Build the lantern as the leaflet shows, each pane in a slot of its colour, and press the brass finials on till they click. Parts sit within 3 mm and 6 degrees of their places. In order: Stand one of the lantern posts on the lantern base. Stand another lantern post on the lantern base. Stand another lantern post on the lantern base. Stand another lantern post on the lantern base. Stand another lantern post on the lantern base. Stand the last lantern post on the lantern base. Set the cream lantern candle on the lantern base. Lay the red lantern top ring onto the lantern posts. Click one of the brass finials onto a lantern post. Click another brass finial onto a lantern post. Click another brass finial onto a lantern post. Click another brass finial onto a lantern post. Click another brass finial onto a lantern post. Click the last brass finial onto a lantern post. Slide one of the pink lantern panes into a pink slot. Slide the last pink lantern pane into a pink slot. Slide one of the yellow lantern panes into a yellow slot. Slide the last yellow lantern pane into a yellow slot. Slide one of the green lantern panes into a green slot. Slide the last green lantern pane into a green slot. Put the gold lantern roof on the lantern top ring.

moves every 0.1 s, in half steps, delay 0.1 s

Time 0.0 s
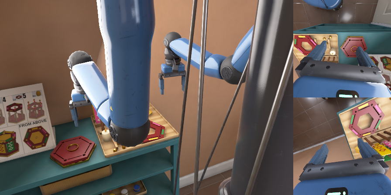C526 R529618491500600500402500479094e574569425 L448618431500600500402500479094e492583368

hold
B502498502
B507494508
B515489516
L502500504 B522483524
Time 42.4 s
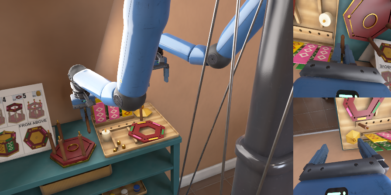C526 R512618517500600500410500457094e570569464 L428638471493598516407500462014e488578405

L471500483
L481498490
L489500493
L495502497
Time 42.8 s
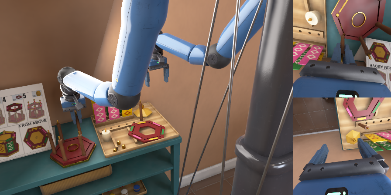C526 R512618517500600500410500457094e570569464 L420639467493598516407500462014e485577406

hold
hold
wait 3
L500504500
L500508500
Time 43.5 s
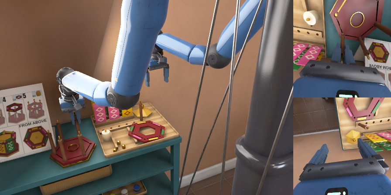C526 R512618517500600500410500457094e570569464 L420639467493598516408500462014e484577406

L500514500
L500516500
L500514500
L500512500
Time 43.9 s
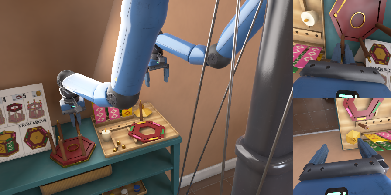C526 R512618517500600500410500457094e570569464 L420642467493598516407500462014e484577406

L500506500
hold
hold
L500500497500500500514
hold
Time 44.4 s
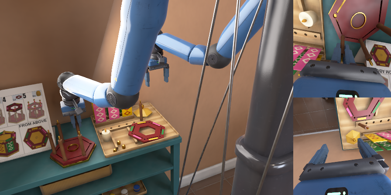C526 R512618517500600500410500457094e570569464 L420644467493598516408500462014e484577406

L500500500
hold
R508500504 L500490500
R523500510 L500474500
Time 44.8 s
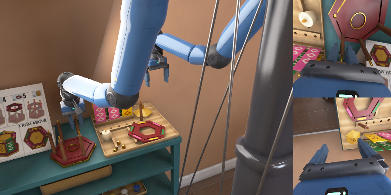C526 R512618517500600500410500457094e570569464 L420644467493598516408500462028e484577406

R546500522 L506450501
R573498533 L515422506
R591498542 L531412516
R598500544 L555420527
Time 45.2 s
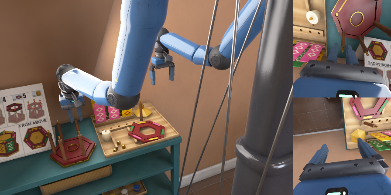C526 R521618522500600500410500457094e576571464 L421633468493598516408500462028e485578405

R599500546 L574442538
R597500547 L588470545
R596500546 L596494548
R592500544 L596508548
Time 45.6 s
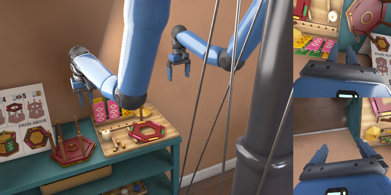C526 R543618532500600500410500457094e585574466 L436620475493598516408499462028e491579406

R581500537 L596514548
R565500530 L596516548
R546498522 L595516547
R530498514 L593516548
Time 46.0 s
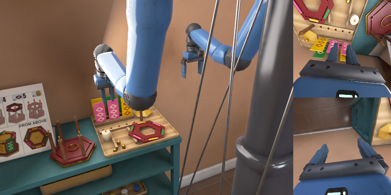C526 R561618541500600500410500457094e591574468 L457623486493598516408499462028e497580407

R518500509 L593516548
R511500507 L590514548
R505498503 L580514541
L564512531
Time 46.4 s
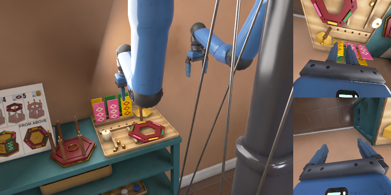C526 R566618543500600500410500457094e593574469 L478626497493598516408499462028e502579411

L546506522
L530504514
L518504509
L508502504
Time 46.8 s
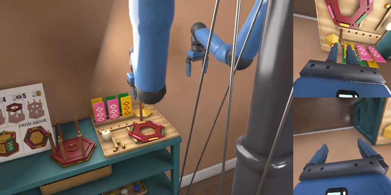C526 R566618543500600500410500457094e593574469 L489628502493598516408499462028e505578414

L504500502
hold
hold
hold
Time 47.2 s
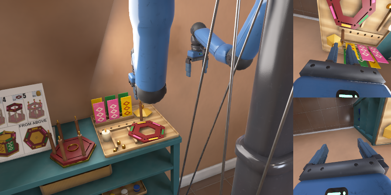C526 R566618543500600500410500457094e593574469 L490629503493598516408500462028e505578414

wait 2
L500514500
L500528500
L500540500
L500548500
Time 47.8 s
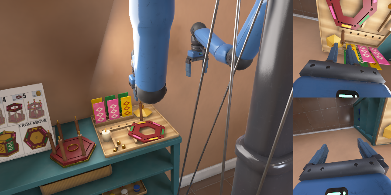C526 R566618543500600500410500457094e593574469 L490632503493598516408500462028e505578414

L500546500
L500540500
L500528500
L500520500
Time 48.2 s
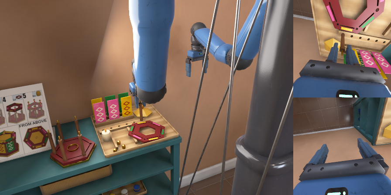C526 R566618543500600500410500457094e593574469 L490642503493598516408500462028e505578415

L500512500
L500506500
hold
hold
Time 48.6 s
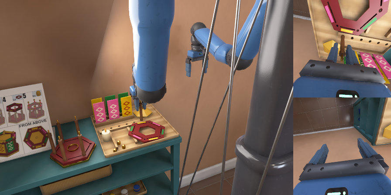C526 R566618543500600500410500457094e593574469 L490645503493598516408500462028e505578415

L500500500500500500472
hold
hold
hold
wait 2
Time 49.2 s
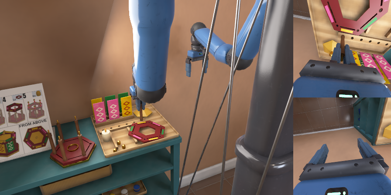C526 R566618543500600500410500457094e593574469 L490645503493598516408500462014e505578415

hold
hold
L499486498
L493474495
L471470483
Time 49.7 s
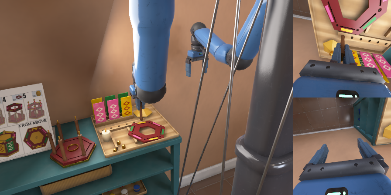C526 R566618543500600500410500457094e593574469 L490643503493598516407500462014e505578415

L442470470
L420474459
L407478452
L406482445
